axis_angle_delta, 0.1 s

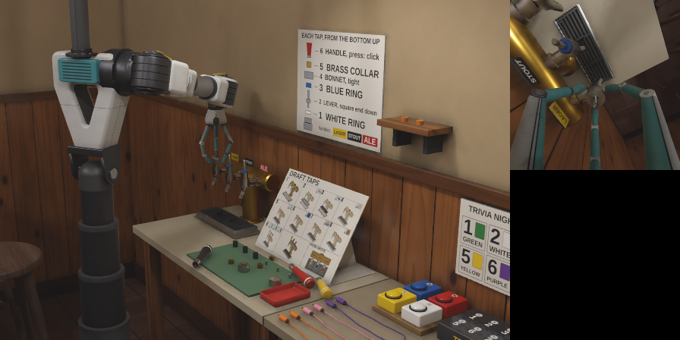R 707 -29 237, -1 0 -100, 1 100 0, 47, tips 0 -30 200, 26 15 199, -26 15 199. Base. Camera -1595 -1310 882, 87 42 -25, 43 -90 0

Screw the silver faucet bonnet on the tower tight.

position: 0.0 0.1 0.1; rotation: 0.01 -0.01 1.00 34.5; gripper: 4.7; thumb: 0.0 -0.1 0.0; index: 0.0 0.0 0.0; middle: 0.0 0.0 0.0
base: 0.0 0.0 0.0
